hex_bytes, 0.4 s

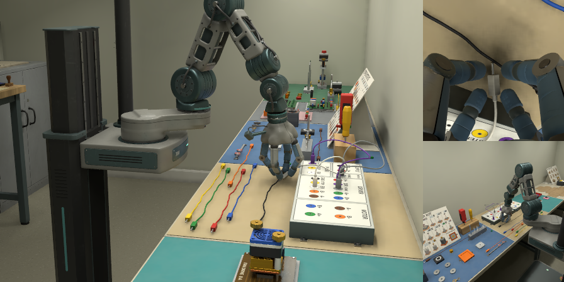R 221 491 1578, 14 99 5, 46 -11 88, 32, tips 0 -25 157, 26 0 157, 0 26 157, -25 0 158. Base. Camera 525, 0 24 97, 100 -1 0

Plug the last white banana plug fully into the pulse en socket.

8177EC8797FA7FA803DF480085A8017B38007FF8007A48028548007FA800800800
